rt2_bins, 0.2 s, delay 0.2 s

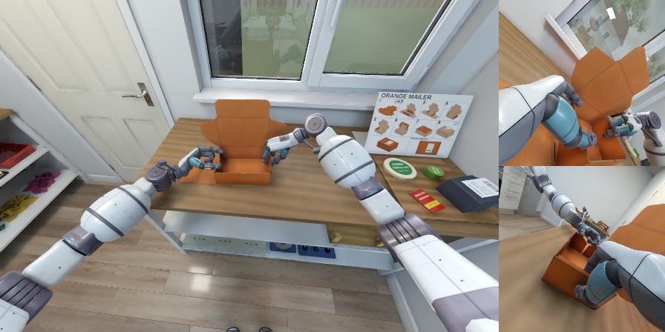R 701 -92 57, 2 26 -96, 1 96 27, 0, tips 24 44 151, 25 69 152, 9 58 79. L 695 140 85, -1 -100 -10, -100 1 1, 46, tips 27 -12 154, 24 -104 155, 8 -54 91. Base. Head 0 48. Camera 170 -1 620, 67 0 -74, 0 -100 0

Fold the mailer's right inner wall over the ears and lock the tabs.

0 128 128 128 128 128 128 254 128 126 128 128 129 128 128 128 128 125 128 141 128 128 128 118 128 129 128 128 127 128 128 128 129 128 128 128 128 128
